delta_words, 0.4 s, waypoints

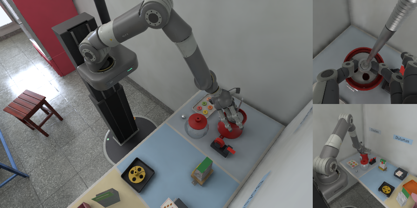R 348 850 557, 63 74 -25, -27 -8 -96, 28, tips 0 -27 175, 30 99 175, 0 24 177, -30 95 176. Base. Camera 1012, -8 79 61, 100 10 0

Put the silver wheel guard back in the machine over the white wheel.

R right 0 open 7t500495500i500500500m500504501r500500500
